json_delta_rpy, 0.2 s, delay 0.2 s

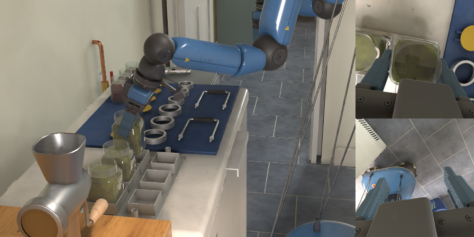R 507 -351 85, 0 0 -100, 0 -100 0, 94. L 342 620 120, 38 18 -91, 43 -91 0, 74. Base. Camera -558 1522 677, 58 -71 -40, -79 -62 -5

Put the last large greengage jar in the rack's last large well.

{"left": {"position": {"x": -0.1, "y": -0.2, "z": -8.2}, "grip": 0.66}}
